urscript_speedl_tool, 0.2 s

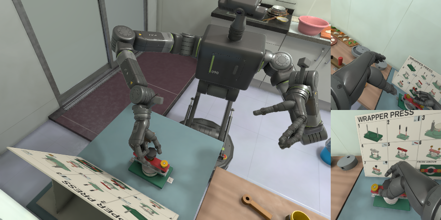R -9 608 371, 53 74 -42, -63 2 -78, 29, tips 15 15 125, 15 75 125, 6 43 74, -10 40 66, -21 39 60. L 329 421 374, -87 40 -27, -26 9 96, 96, tips 15 12 123, 21 -106 124, 4 -106 125, -13 -107 122, -28 -104 102. Camera 1515, 4 71 71, 100 -6 0

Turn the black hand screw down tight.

speedl(in_tool([-0.054, -0.021, -0.050, 0.00, -0.01, 0.01]), a=5) # right
rq_move(187) # right
set_thumb([0.003, 0.007, 0.000]) # right
set_index([0.000, 0.000, 0.000]) # right
set_middle([0.000, 0.000, 0.000]) # right
set_ring([0.000, 0.000, 0.000]) # right
set_little([0.000, 0.000, 0.000]) # right
speedl(in_tool([0.000, -0.002, -0.001, 0.00, 0.00, 0.00]), a=5) # left
rq_move(0) # left
set_thumb([0.000, 0.000, 0.000]) # left
set_index([0.000, 0.000, 0.000]) # left
set_middle([0.000, 0.000, 0.000]) # left
set_ring([0.000, 0.000, 0.000]) # left
set_little([0.000, 0.000, 0.000]) # left
